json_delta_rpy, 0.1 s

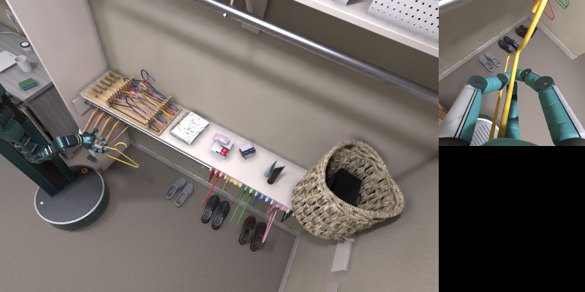R 369 292 991, 60 47 -65, 53 -84 -12, 3, tips 0 -5 150, 9 5 155, -11 6 154. Base. Camera 1245 -19 2320, -24 50 -83, 78 61 14

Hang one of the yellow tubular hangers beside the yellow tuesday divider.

{"arm": {"position": {"x": 0.1, "y": -0.1, "z": -9.0}, "grip": 0.00}}
